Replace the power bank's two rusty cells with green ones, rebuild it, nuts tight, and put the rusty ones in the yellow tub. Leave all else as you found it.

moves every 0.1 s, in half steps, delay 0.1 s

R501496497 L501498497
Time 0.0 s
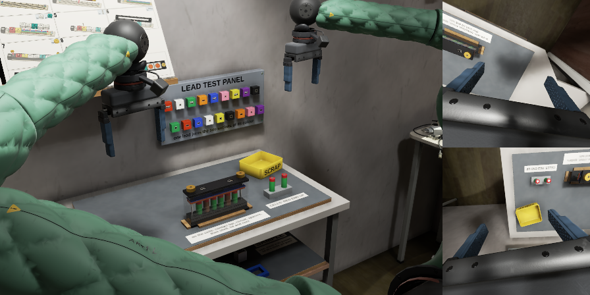C523 R557579562500600500423500436110e679545534 L453582461500600500424500436110e428548339

hold
L504498499501500497500
L510500503502498495500
L517502506505498492500e498504511
L524502508506496489500e499504509
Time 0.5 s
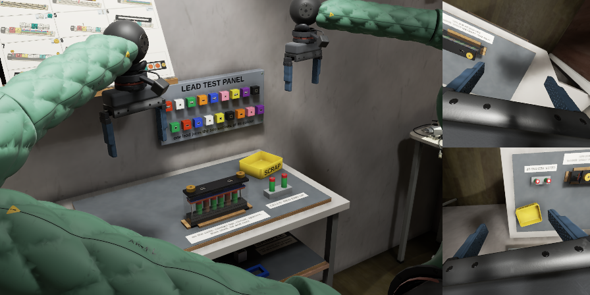C523 R557579562500600500423500436110e679545534 L455583462504600501424504435110e427548339

L531502509507494484500e497506510
L537502513510494481500e497508510
L546502519510492477500e497506508
L550500519511490474500e495510510
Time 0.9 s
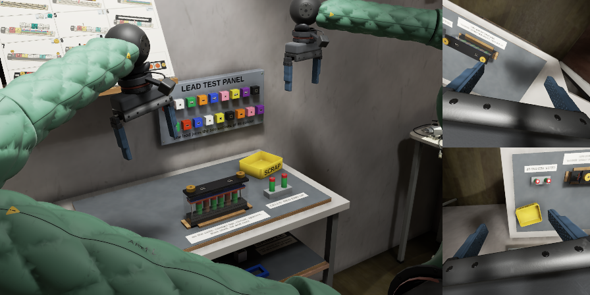C523 R557579562500600500423500436110e679545534 L461584465514599507428515433110e427548338

L558496523512486470500e495512508
L562492523512484465500e495514508
L566486526511484462500e495512510
L568480527512482459500e497510508
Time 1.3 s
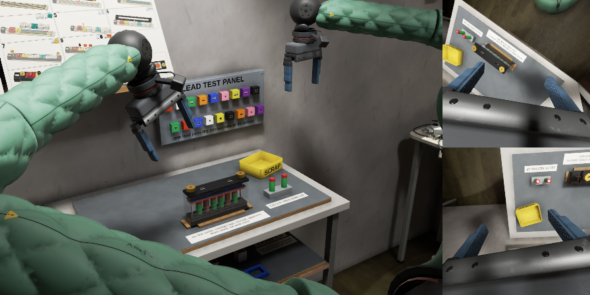C523 R557579562500600500423500436110e679545534 L474583470535592518441536428110e427550338

L569474529510476453500e496512506
L569466529508472450500e493516505
L563460531508472448500e494514507
L559452535504470445500e492518507
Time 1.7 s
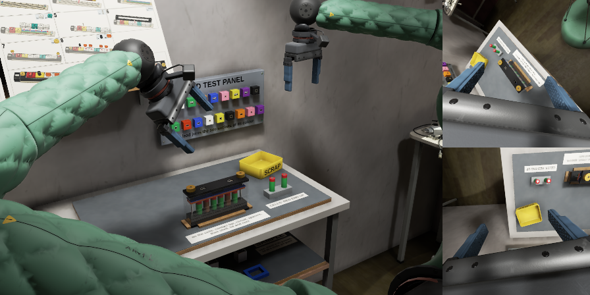C523 R557579562500600500423500436110e679545534 L488578477559574532470556423110e426551337

L551446538500466440500e493516505
L543442539497462437500e493518505
L528440539494460436500e493518503
L516438541491458433500e493520503
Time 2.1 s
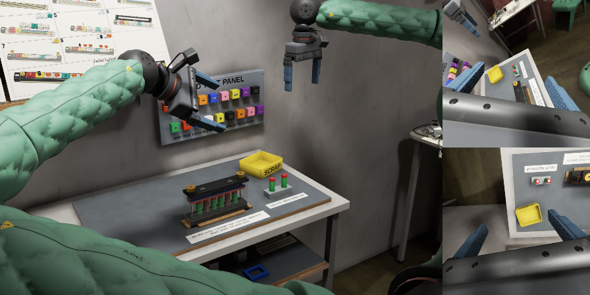C523 R557579562500600500423500436110e679545534 L498567486575545549517559421110e426553337

L501440542489458432500e493518505
L491446542486458430500e494516507
L478452543482454430500e496512506
L469462542478454431500e496510506
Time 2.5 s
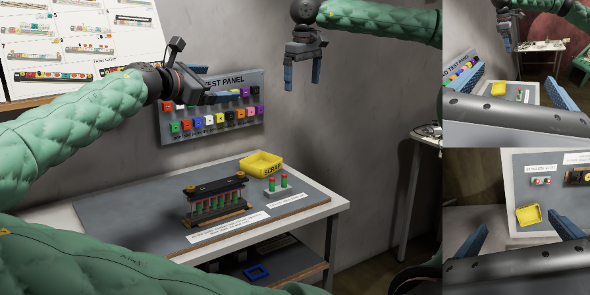C523 R557579562500600500423500436110e679545534 L498555496570513570564529429110e425555336

L463474538474454433500e498506507
L456486536472454432500e499502509
L455498532471454436500
L457510532469454441500
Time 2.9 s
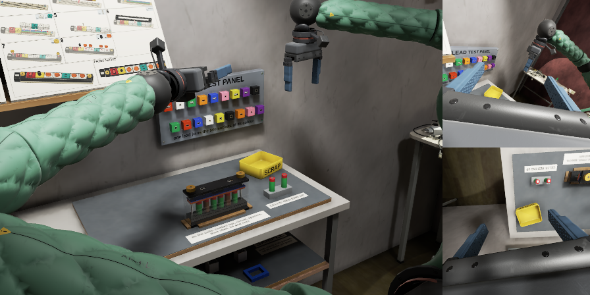C523 R557579562500600500423500436110e679545534 L489551504546500589587479455110e425554335

L460520530466456445500e504488528
L469526531466458451500e504488539
L479530529465462458500e504492550
L490534530463464461500e505490558
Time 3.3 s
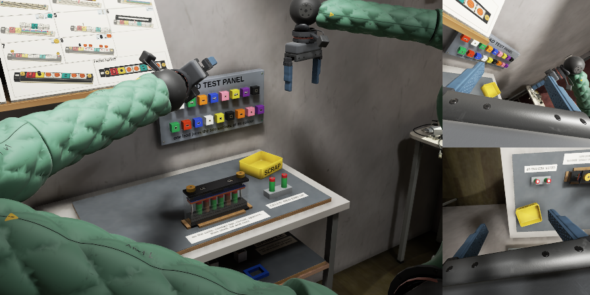C523 R557579562500600500423500436110e679545534 L481556511517511598579439493110e426552339

L498542529460466464500e508490565
L507546523460470468500e510492569
L508552510458474473500e508498565
L509560496455474477500e506502560
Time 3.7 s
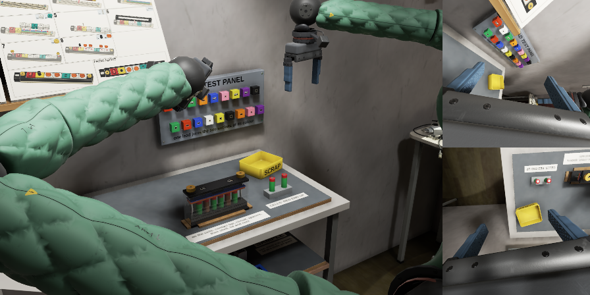C523 R557579562500600500423500436110e679545534 L481566517501537593558424530110e428549350

L505570481452476480500e506506554
L500572466450478483500e504510544
L497572454449482485500e500512534
L494570445451484489500e500512528
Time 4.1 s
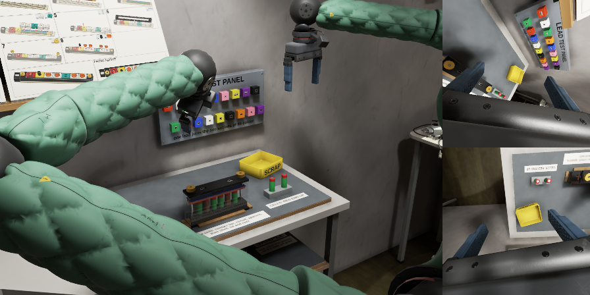C523 R557579562500600500423500436110e679545534 L482582513494568574539434564110e429549359

L493564438453486490500e498514522
L494558434454488492500e496514519
L494548434457490493500e498514516
L496542433459492494500e498514516
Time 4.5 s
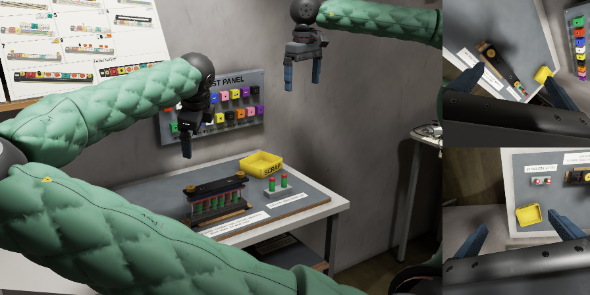C523 R557579562500600500423500436110e679545534 L481595500494589546528458586110e428551361

L497534437463494493500
L499526441466496494500
L499520447470496494500
L501516452473498496500
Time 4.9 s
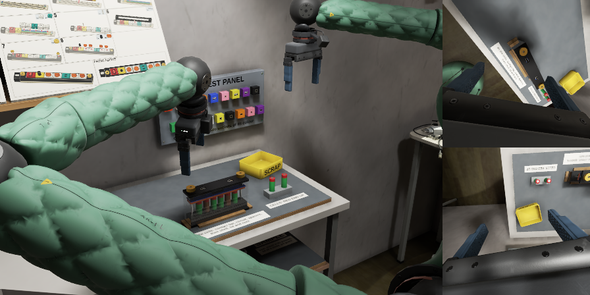C523 R557579562500600500423500436110e679545534 L480603488497598521523481595110e428552362

L501512457477500496500
L501508463481500496500e498514511
L501504470484500498500e497516514
L500502478489500498500
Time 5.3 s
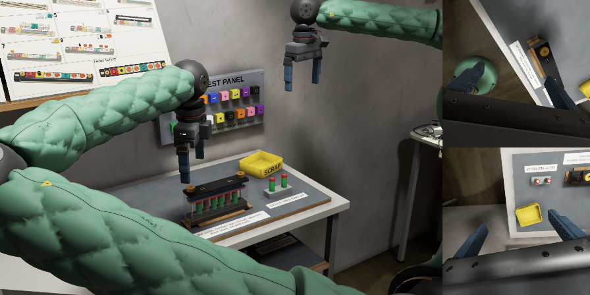C523 R557579562500600500423500436110e679545534 L480605480499600505522495597110e428553362

L501498485493500498500
hold
hold
hold
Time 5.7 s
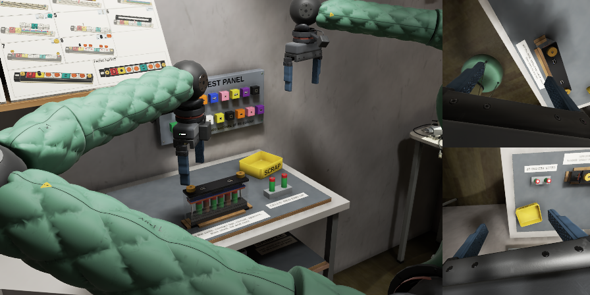C523 R557579562500600500423500436110e679545534 L481606477500600500522500598110e427554362

hold
hold
L500496496
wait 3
R491506488500516500500 L497510514500510500500
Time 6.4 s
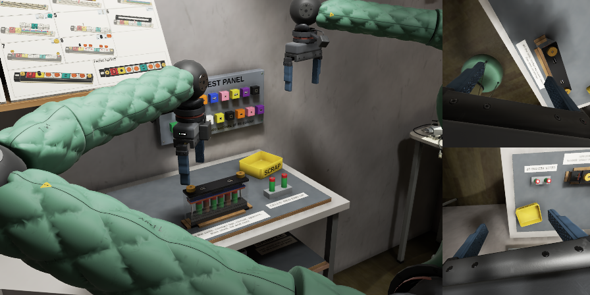C523 R557579562500600500423500436110e679545534 L481606477500600500522500598110e427554362

R481514479500536500500 L493524533500524500460
R468524472500556500500e467488502 L489538554500538500460
R461530466500568500500e462482502 L485548568500548500460e506536571
R459532460500574500500e460482501 L486550570500550500460e509536574
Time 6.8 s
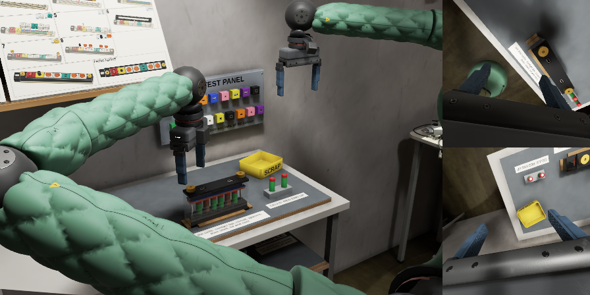C523 R553583558500600500408500461110e677544534 L479612486500600500541500591078e427558369

R460534458500578500500e458482501 L489546566501548502476
R461534459500576500500e456484502 L493536548503538501500
R459532460501576502500e453482501 L494522534503526501500
R458532458501576502500e451482500 L495510515500512500500
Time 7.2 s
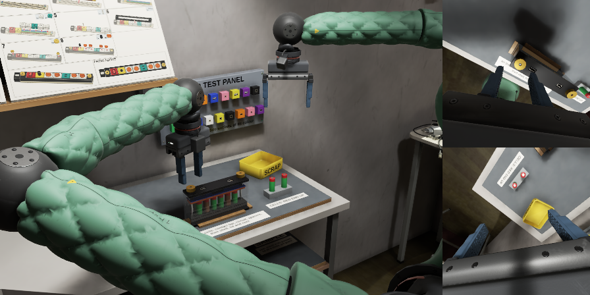C523 R544591550500600500401501517110e670539533 L477621499500600500568500574046e429563381

R459532460500578500460e448480499
R459534460500578500460e444480498
R459534460500576500460e443480496 L501498497503500501500
R459534460500576500460e441478493
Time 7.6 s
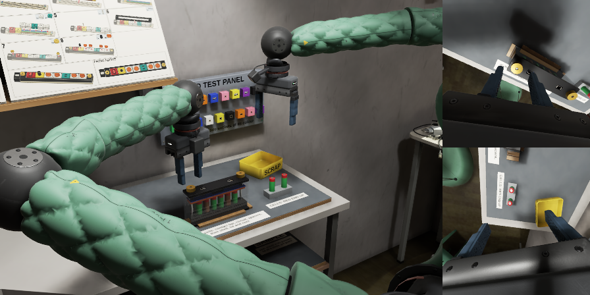C523 R535599542500600500426500568089e662534532 L476622500500600499570501571046e429565383

R459534460500578500468e438484496 L499496498
R460534462500576500500e444510511
R459534460501578502500e442510512
R459536460500578500500e437494498
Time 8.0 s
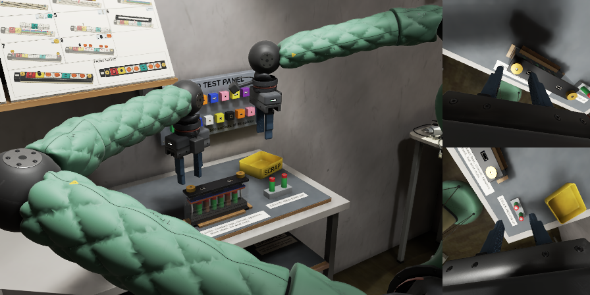C523 R526607535500600500474500597046e653530531 L476622500499600500570500571046e429565383

R460534462500578500500e436500501
R459534460500578500500e439514509
R461532461500576500500
R461532461501574502500
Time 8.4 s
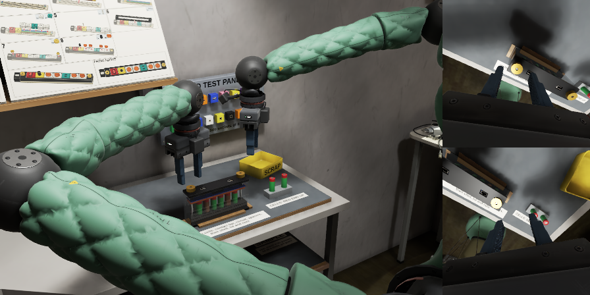C523 R516616526500600500538500593046e639529530 L476622500500600500570500571046e429564383

R465530464501568502500e438502496
R472522472500554500500e452522510
R482516481500538500500e462524513
R492508490500520500500
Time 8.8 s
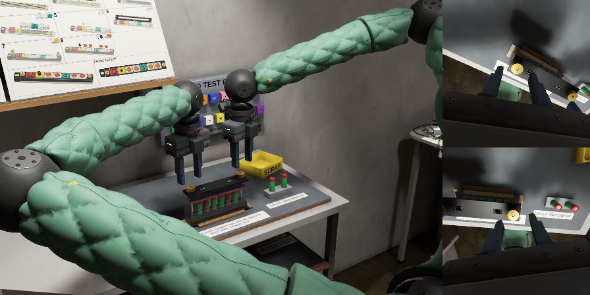C523 R510621520500600500569500572046e632528529 L476622500500600500570500571046e429565383

hold
R501496497
hold
hold
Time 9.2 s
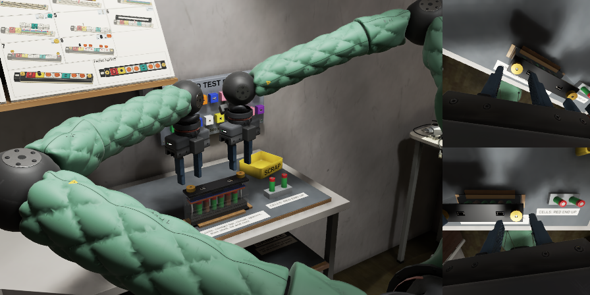C523 R510622520500600500573500568046e631529530 L476622500500600500570500571046e429564383

hold
R501496497 L502498499
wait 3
R502500499500520500500 L502502499500520500500
R502506499500544500500 L504508499500544500500
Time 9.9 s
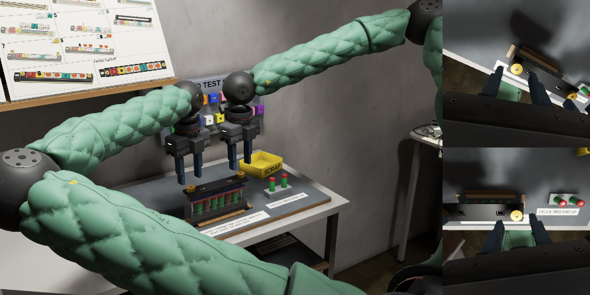C523 R510622520500600500574500567046e631529529 L476622500500600500571500570046e429564383

R502514499500566500500e487520509 L504514499500566500500
R502518499500580500493e485520510 L501516497500580500493e497532514
R504520499500588500500e486526514 L502518499500586500500e496532512
R501516497500584500500e483520511 L502516499500582500500e497532514
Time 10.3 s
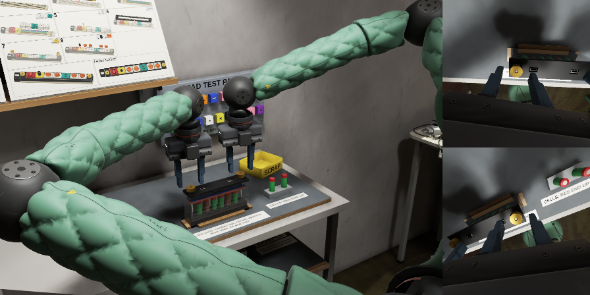C523 R510626520500600500597500522046e630529530 L476626501500600500596500526039e428569383

R502516499500566500500e483516506 L501514497500566500500e498530511
R502508499500544500500e486516508 L501508497500546500500e500520511
R501502497500522500500e487520511 L501504497500524500500
R501498497500508500500
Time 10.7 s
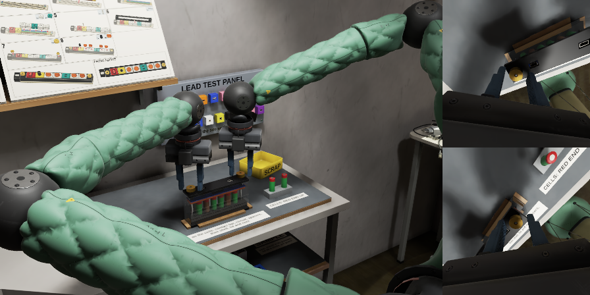C523 R510629520500600500598500479039e629531530 L476629500500600500599500483039e428573384

hold
hold
R501502497 L501500497
R499506498500500500475 L501504497500500500474
hold
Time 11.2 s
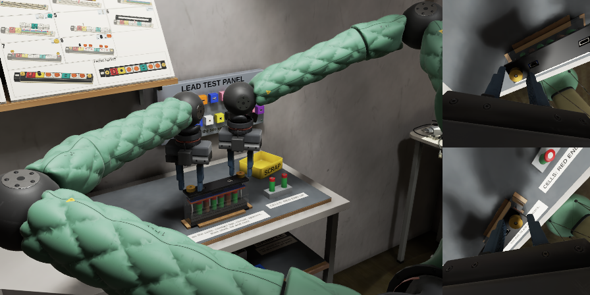C523 R510629520500600500598500478039e629532531 L476629501500600500598500482039e428573384

L502500499
hold
R502496499501492502500 L502498499500492500500
R502498499501454502500 L502498499500454500500
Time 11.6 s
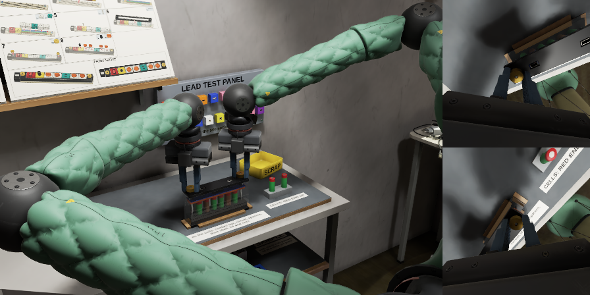C523 R510630520500600500598500478023e629532531 L476630501500600500598500482023e427574384

R502498499500414500500 L502498499500414500500e505492509
R502498499500394500500 L502498499500394500500
R502496499500388500500e497550525 L502498499500390500500e505488509
R501496497500390500500 L502498499501390502500
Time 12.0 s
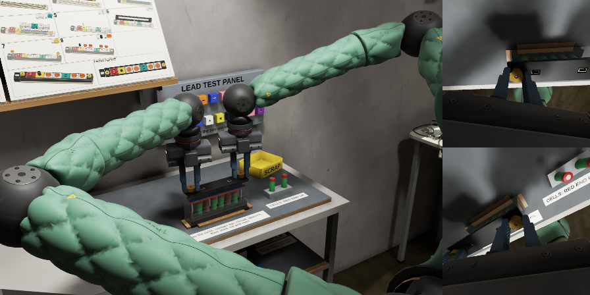C523 R510630520500600500595500530023e630538535 L476630501500600500594500534023e428571384

R501496497501388502500e495546521 L501498497501388502500e505488509
R501496497501390502500 L501498497500390500500e507484508
R501496497500390500500 L502498499500390500500
R501498497500390500500e492544518 L502498499500390500500e506488510
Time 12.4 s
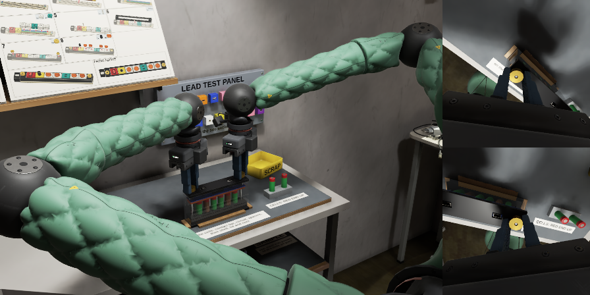C523 R510630520500600500544500590023e632546539 L476630501500600500540500592023e429567383

R501496497500388500500 L501498497500388500500
R501496497500390500500e493538516 L501498497501390502500e508484510
R501496497500390500500 L501498497500390500500e511480511
R501496497500390500500 L502498499500390500500
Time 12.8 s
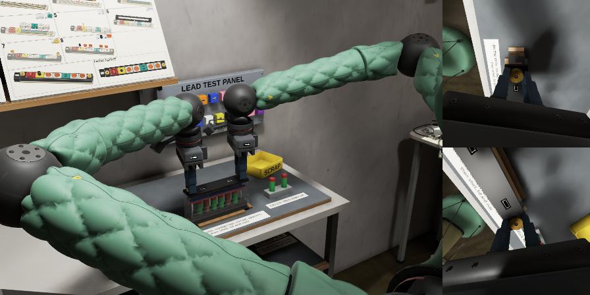C523 R510630520500600500465500594023e633553542 L476630501500600500461500592023e430562383

R501496497500392500500e490536512 L501498497500392500500e511484511
R499496498500392500500 L501498497500392500500
R499496498500390500500e489532511 L501498497500390500500e513480512
R501498497500392500500 L501498497500390500500
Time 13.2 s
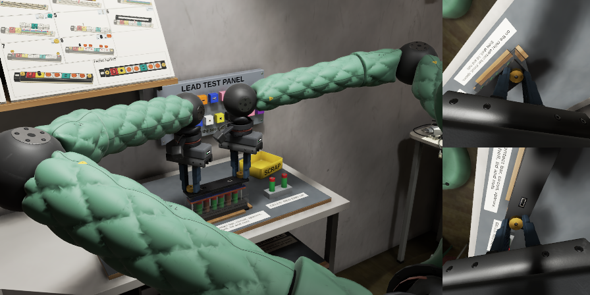C523 R510630520500600501408500539023e633559544 L476630501500600500406500535023e432556383

R501496497500388500500e490532508 L501498497500388500500e516476513
R501498497500390500500 L501498497500392500500
R501498497500392500500e490530508 L501498497500392500500e517476515
R501496497500388500500 L501498497500388500500
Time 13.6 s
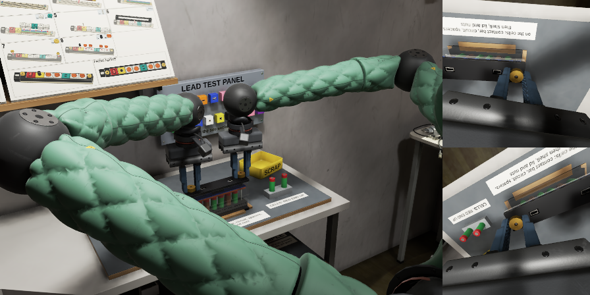C523 R510630520500600501408500460023e633564546 L476630501500600500410500457023e435550383

R501496497500390500500e490528506 L501498497500390500500e519474516
R502498499500388500500 L501498497500388500500
R502498499500398500510e489524504 L501498497500396500510e522474517
R502498499500436500500 L501498497500436500500
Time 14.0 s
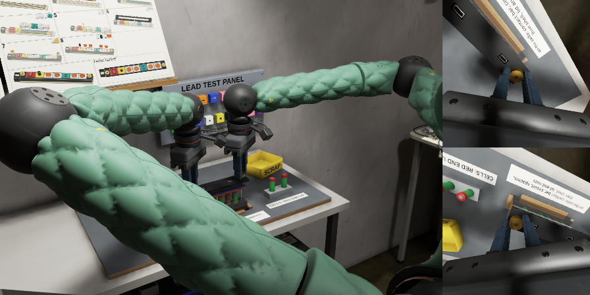C523 R510630520500600500467500406023e633569547 L476630501500600500470500404023e439542383

R502498499500474500500
L499498498499496503500
R499496496
L501496497500500500500
